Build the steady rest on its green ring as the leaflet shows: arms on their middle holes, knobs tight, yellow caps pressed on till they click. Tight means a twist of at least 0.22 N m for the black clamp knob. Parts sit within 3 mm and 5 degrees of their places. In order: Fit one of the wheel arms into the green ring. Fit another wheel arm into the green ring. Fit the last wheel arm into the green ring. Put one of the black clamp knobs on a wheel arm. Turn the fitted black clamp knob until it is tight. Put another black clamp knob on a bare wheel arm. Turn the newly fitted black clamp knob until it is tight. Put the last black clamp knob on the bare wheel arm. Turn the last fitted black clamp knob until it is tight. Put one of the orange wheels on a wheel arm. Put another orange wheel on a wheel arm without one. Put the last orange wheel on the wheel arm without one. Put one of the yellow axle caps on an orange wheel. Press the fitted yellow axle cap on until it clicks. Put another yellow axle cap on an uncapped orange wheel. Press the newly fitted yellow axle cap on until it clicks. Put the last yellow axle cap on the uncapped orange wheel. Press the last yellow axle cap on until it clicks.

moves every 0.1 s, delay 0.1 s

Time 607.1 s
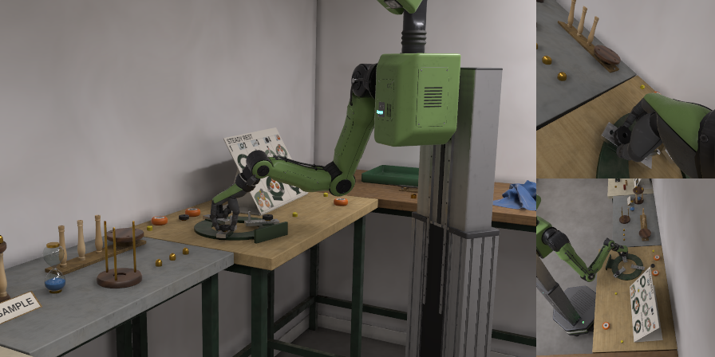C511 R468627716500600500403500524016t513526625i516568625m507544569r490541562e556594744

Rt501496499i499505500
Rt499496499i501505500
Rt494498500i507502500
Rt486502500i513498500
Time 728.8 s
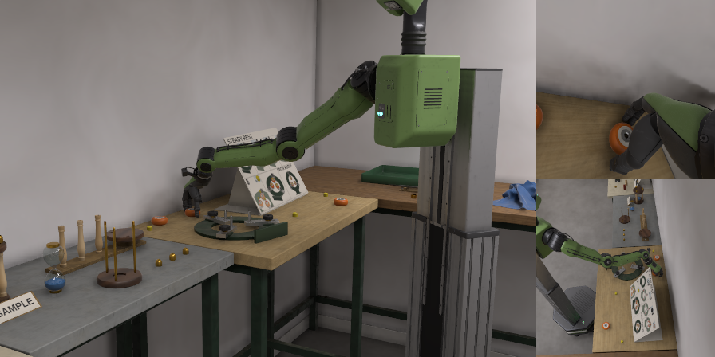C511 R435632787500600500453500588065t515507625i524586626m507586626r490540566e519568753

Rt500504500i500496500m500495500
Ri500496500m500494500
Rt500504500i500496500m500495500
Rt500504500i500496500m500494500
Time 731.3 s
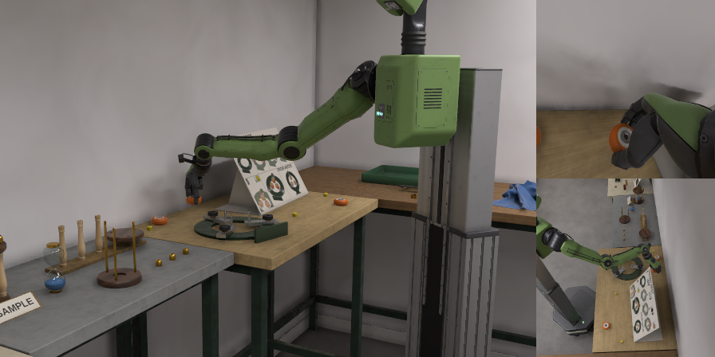C511 R437618784499600500466500594047t515513625i524575625m506575625r490542556e520568755

R530492460500506499500
R532495458
R532496457500498499500
R532496457499493499500
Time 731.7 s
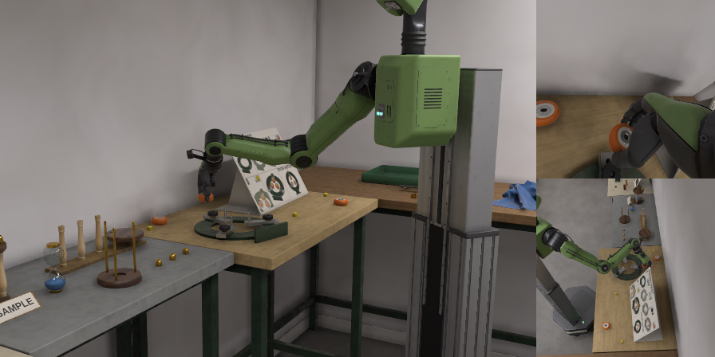C511 R449614768499600501473499596047t515513625i524575625m506575625r490542556e528575757

R532497457499488499500
R531497457499483499500
R531496457499479499500
R531496457499475499500
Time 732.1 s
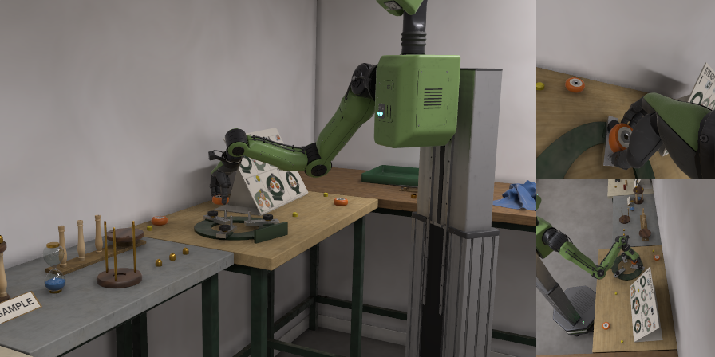C511 R463612750499600501454499589047t515513625i524575625m506575625r490542556e539582758

R528497462499476499500
R522498469499481499500
R513499480499487500500
R505500490
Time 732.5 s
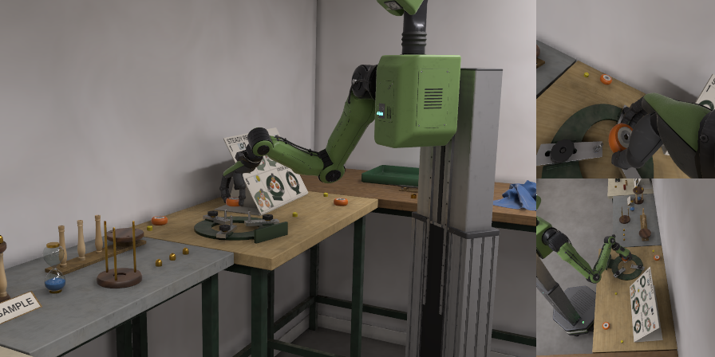C511 R474611736500600500429500571047t515513625i524575625m506575625r490542556e550587758

hold
hold
R500500499500500499500
hold
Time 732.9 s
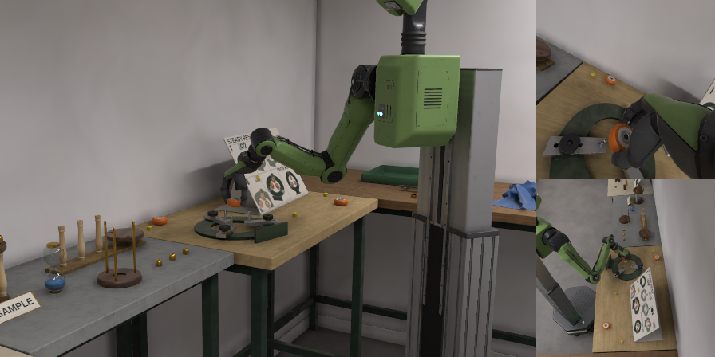C511 R475611735500600500427500569047t515513625i524575625m506575625r490542556e551587758

hold
R497503497500497500500
R494506495500494500500
R492509493500491500500
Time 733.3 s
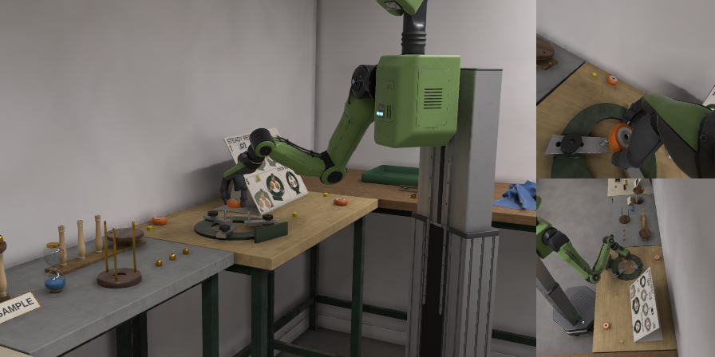C511 R474612734500600500425500566047t515513625i524575625m506575625r490542556e551588757

R492511492500491500500
R495511494500493500500
R498508497500496501500
R500504499
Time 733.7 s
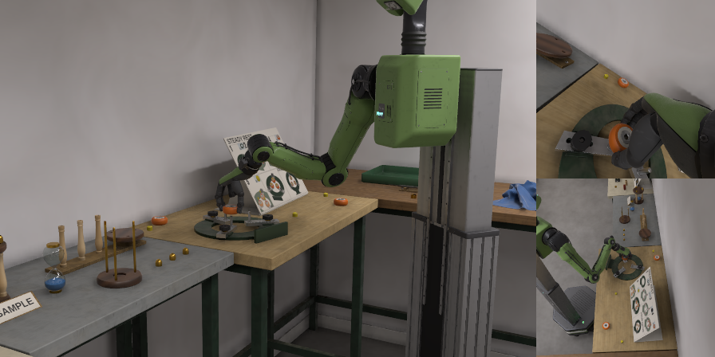C511 R471616731501600500418500557047t515513625i524575625m506575625r490542556e552589755

hold
R500500499500500500500
hold
hold
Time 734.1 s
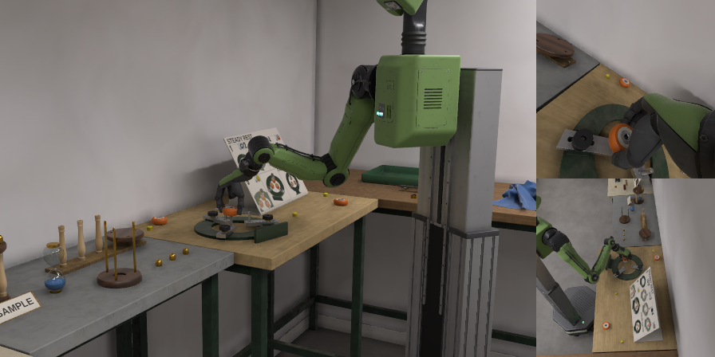C511 R471617731500600500417500557047t515513625i524575625m506575625r490542556e553589755

R500501500500499500500
R500504500
R500506500500498500500
R500506499500498500500
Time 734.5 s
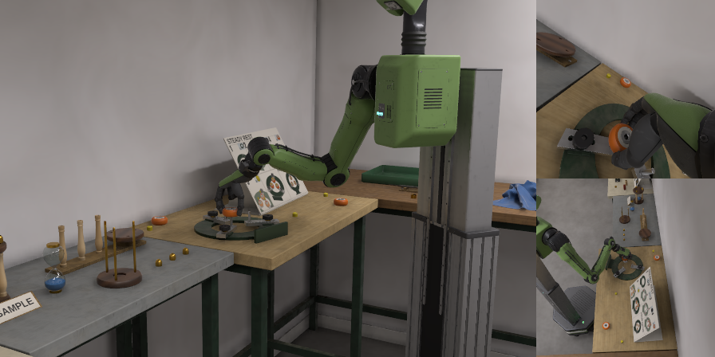C511 R471618731500600500417500556047t515513625i524575625m506575625r490542556e553590755

R500505499500498500500
R500506500
R500506500500499500500
R500505500500498500500
